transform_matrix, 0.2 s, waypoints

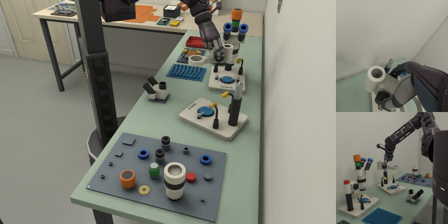R 276 -572 246, 28 -5 -96, -21 -98 -1, 66, tips 12 0 105, 20 79 105, 5 79 105, -8 36 47, -19 35 42. Base. Camera -270 -1376 651, 32 74 -59, 92 -39 0
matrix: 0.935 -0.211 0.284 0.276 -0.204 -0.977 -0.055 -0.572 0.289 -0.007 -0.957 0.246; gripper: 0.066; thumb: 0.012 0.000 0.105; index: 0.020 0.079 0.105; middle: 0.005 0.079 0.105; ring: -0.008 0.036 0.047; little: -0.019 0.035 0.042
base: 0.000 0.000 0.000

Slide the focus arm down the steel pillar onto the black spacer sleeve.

matrix: 0.889 -0.370 0.272 0.268 -0.356 -0.929 -0.100 -0.606 0.289 -0.008 -0.957 0.280; gripper: 0.051; thumb: 0.013 0.031 0.102; index: 0.019 0.061 0.105; middle: 0.005 0.063 0.104; little: -0.018 0.035 0.042
